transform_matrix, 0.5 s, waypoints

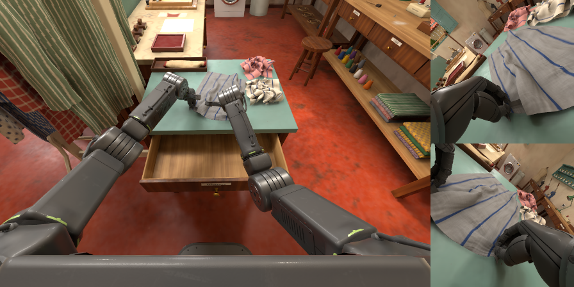R 645 -64 812, -1 0 -100, 95 -30 -1, 0, tips 15 37 102, 21 46 104, 7 44 103, -8 36 47, -18 35 43. L 711 108 812, 0 0 -100, -98 18 0, 0, tips 16 -36 103, 21 -46 105, 6 -41 102, -8 -37 47, -18 -35 43. Base. Head 0 54. Camera 124 0 1340, 58 0 -81, 0 -100 0
right matrix: 0.299 0.954 -0.005 0.645 0.954 -0.298 0.003 -0.064 0.001 -0.006 -1.000 0.812; gripper: 0.000; thumb: 0.015 0.037 0.102; index: 0.021 0.046 0.104; middle: 0.007 0.044 0.103; ring: -0.008 0.036 0.047; little: -0.018 0.035 0.043
left matrix: -0.184 -0.983 -0.001 0.711 -0.983 0.184 0.002 0.108 -0.002 0.002 -1.000 0.812; gripper: 0.000; thumb: 0.016 -0.036 0.103; index: 0.021 -0.046 0.105; middle: 0.006 -0.041 0.102; ring: -0.008 -0.037 0.047; little: -0.018 -0.035 0.043
base: 0.000 0.000 0.000
head: 0.000 0.950

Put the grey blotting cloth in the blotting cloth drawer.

right matrix: 0.227 0.973 0.052 0.646 0.974 -0.226 -0.017 -0.066 -0.004 0.055 -0.998 0.828; thumb: 0.016 0.053 0.095; index: 0.018 0.036 0.100; middle: 0.004 0.036 0.099; ring: -0.009 0.035 0.047
left matrix: -0.140 -0.989 0.054 0.708 -0.990 0.140 -0.004 0.109 -0.004 -0.054 -0.999 0.828; thumb: 0.016 -0.055 0.094; index: 0.017 -0.034 0.100; middle: 0.005 -0.036 0.100; ring: -0.009 -0.037 0.046
head: 0.002 0.950
